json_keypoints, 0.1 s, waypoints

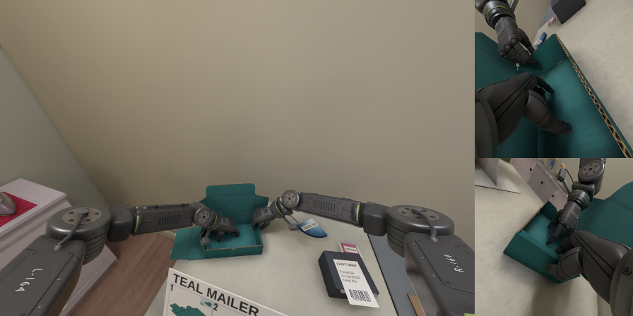R 510 -130 846, 2 14 -99, 13 98 14, 1, tips 12 30 104, 14 48 103, 5 39 52, -8 36 47, -19 35 43. L 503 -9 814, 0 0 -100, -17 99 0, 45, tips 13 1 104, 12 -78 105, 5 -37 62, -8 -33 56, -18 -33 50. Base. Camera 141 -9 1450, 83 -8 -55, -10 -100 0
{"right": {"points": [508.1, -146.0, 965.2, 509.0, -139.8, 844.9, 511.7, -119.3, 847.8], "thumb": [12.1, 29.9, 103.7], "index": [13.9, 48.0, 103.2], "middle": [5.2, 38.8, 52.3], "ring": [-8.3, 36.1, 46.8], "little": [-18.7, 35.1, 43.0]}, "left": {"points": [502.8, -8.6, 933.9, 497.6, 23.4, 813.8, 508.9, -41.1, 814.0], "thumb": [12.7, 0.6, 104.3], "index": [12.5, -78.2, 105.2], "middle": [5.0, -36.7, 62.1], "ring": [-8.1, -33.3, 55.9], "little": [-18.0, -32.8, 50.4]}, "base": [0.0, 0.0, 0.000]}

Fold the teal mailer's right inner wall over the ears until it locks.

{"right": {"points": [507.7, -150.2, 966.1, 508.8, -140.9, 846.0, 511.6, -121.1, 849.3], "thumb": [16.3, 59.5, 88.3], "index": [18.6, 22.5, 88.1], "middle": [5.2, 38.2, 52.5], "ring": [-8.4, 35.3, 48.1], "little": [-18.4, 35.1, 43.0]}, "left": {"points": [502.7, -9.7, 924.6, 496.8, 24.9, 805.3, 508.0, -39.1, 803.9], "thumb": [13.0, 0.4, 104.3], "index": [12.9, -78.6, 105.3], "middle": [5.0, -36.7, 62.3], "ring": [-8.2, -33.4, 54.5], "little": [-17.9, -32.8, 50.4]}, "base": [0.0, -0.1, -0.001]}
